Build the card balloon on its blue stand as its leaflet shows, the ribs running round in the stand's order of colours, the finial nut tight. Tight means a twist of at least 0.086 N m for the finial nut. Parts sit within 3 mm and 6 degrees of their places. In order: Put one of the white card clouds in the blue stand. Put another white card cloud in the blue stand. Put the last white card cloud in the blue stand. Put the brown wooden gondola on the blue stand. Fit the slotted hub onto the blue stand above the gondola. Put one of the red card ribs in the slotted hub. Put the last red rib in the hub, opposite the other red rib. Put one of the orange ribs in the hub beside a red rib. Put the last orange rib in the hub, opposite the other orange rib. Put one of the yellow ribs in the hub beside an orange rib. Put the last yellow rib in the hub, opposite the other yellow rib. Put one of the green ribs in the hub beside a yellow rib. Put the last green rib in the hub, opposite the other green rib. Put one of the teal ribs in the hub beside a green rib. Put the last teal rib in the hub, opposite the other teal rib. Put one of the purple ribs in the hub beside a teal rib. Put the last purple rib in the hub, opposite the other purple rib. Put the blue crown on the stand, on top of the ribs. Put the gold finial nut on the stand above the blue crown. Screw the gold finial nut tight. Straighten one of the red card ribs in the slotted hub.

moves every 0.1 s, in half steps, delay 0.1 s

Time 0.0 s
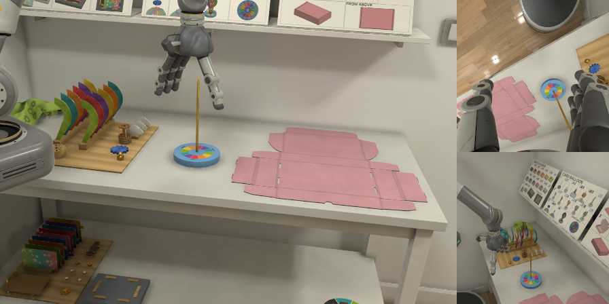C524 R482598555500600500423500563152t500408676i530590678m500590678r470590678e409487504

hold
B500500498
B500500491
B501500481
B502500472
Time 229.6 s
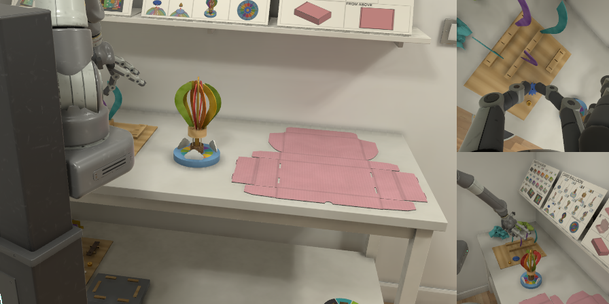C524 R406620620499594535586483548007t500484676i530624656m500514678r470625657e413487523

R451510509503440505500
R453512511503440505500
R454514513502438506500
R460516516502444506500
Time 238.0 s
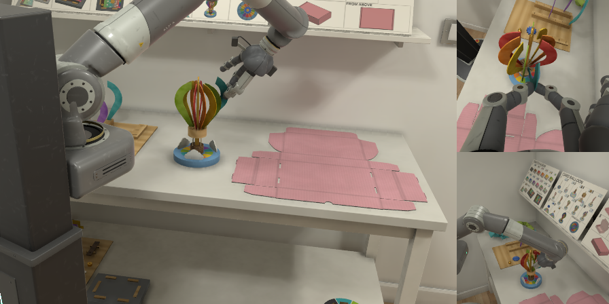C524 R507614612440580509498488599000t500492674i530624656m500511676r470626656e491523534

R507500500499500498500
R506500501501498497500
R496496512502482492500
R488494522501466487500
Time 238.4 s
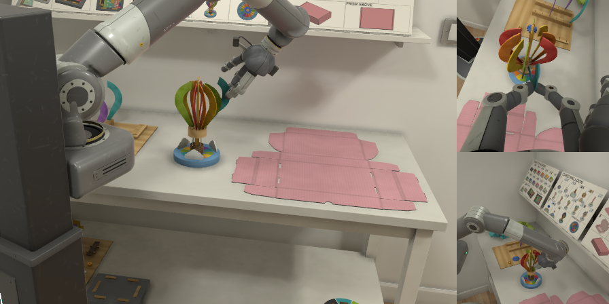C524 R508614612442581508495487599000t500492674i530624656m500511676r470626656e491523534

R481494526503460486500
R479494523505462485500
R473490505508476479500
R469488491511492472500
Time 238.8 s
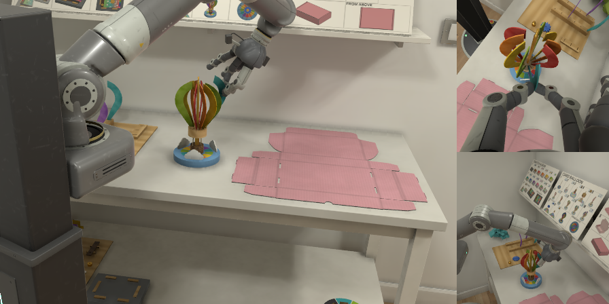C524 R504613617451587495467486593000t500492674i530624656m500511676r470626656e487525541

R473488487511500476500
R482496490507502484500
R493502497
R497500499502500499500
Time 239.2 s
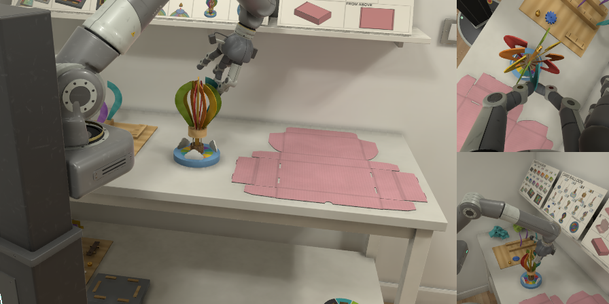C524 R500612615465594500464486592000t500492674i530624656m500511676r470626656e479511535

hold
hold
R500502500502498499500
R500506500503494498500
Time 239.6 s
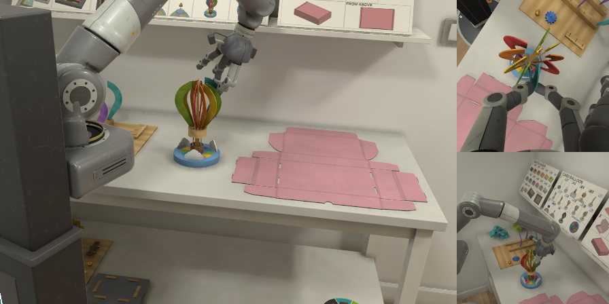C524 R499612615465593501464485592000t500492674i530624656m500511676r470626656e478510534

R499508498504494500500
R499510498503496501500
R502512499
R500512500
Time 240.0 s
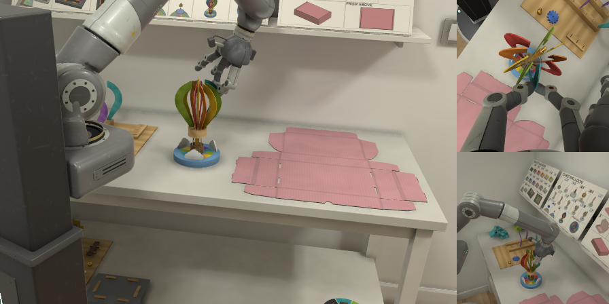C524 R499614614465594502460483590000t500492674i530624656m500511676r470626656e479510534

R500510500
R500506500500502500500
hold
hold
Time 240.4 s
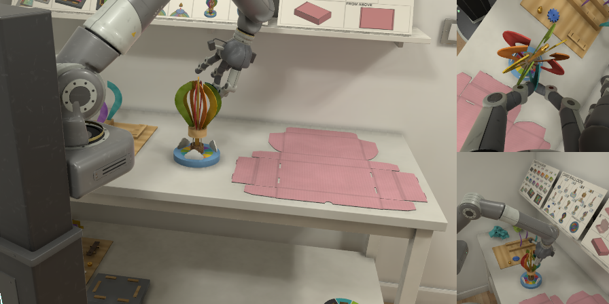C524 R499616614465594502461483591000t500492674i530624656m500511676r470626656e479511534

Rt500508496m500489495
Rt500503499m500496499
Rt500499500m500501500
Rm500499500
hold
Rt500501500
hold
Rt500501499m500499499
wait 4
R517490508
R531482516
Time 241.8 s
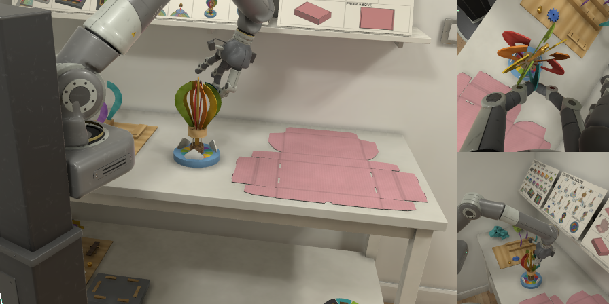C524 R499616614465594502461483591000t500490674i530624656m500513676r470626656e479511534

R529478524
R516474533502504499500
R487476546504508495500t500497501m500499500
R457484560506512494500t500495502m500500501r500499501
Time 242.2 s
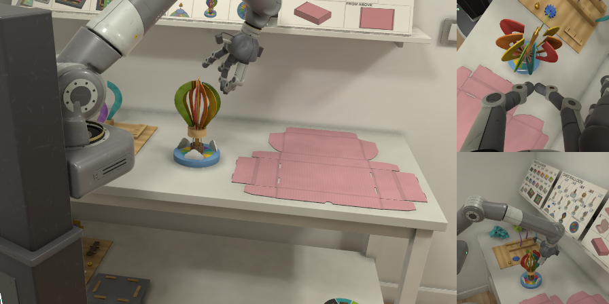C524 R505611620465594503462483591000t500491673i530624656m500513676r470626656e481515537

R430490570508518490500t500494502m500501502
R409498574510520489500
R393506563511522488500t500497501m500501501
R387514553512524490500t500498501
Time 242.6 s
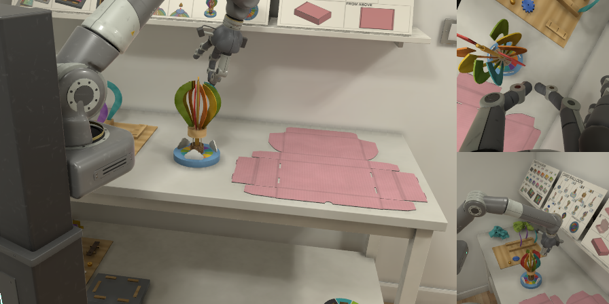C524 R491609634472595511472481594005t500486675i530624656m500514678r470625657e473511541

R383522543512524490500
R382528539510522489500
R381530537509522487500t500499500m500501500
R382530539507522489500
